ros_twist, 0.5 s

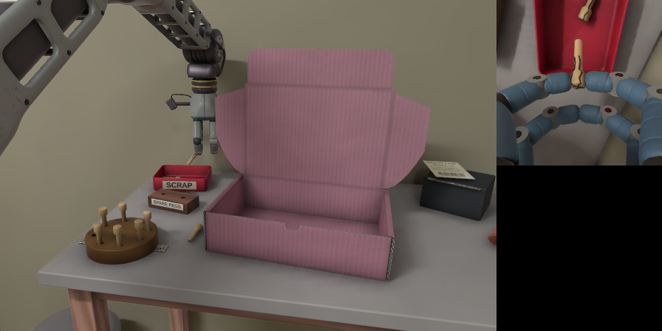R 1013 -78 860, -1 0 -100, 97 25 -1, 9, tips 18 -13 131, 18 12 131, -18 6 130, -18 -7 131. Camera 140 -336 1130, 93 17 -31, 18 -98 1

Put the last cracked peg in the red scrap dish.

twist: {linear: {x: 0.001, y: -0.003, z: -0.008}, angular: {x: 0.01, y: -0.01, z: 0.01}}
gripper: {position: 0.000}
thumb: {thumb_x: 0.000, thumb_y: 0.000, thumb_z: 0.000}
index: {index_x: 0.000, index_y: 0.002, index_z: 0.000}
middle: {middle_x: 0.000, middle_y: 0.000, middle_z: 0.000}
ring: {ring_x: 0.000, ring_y: 0.000, ring_z: 0.000}
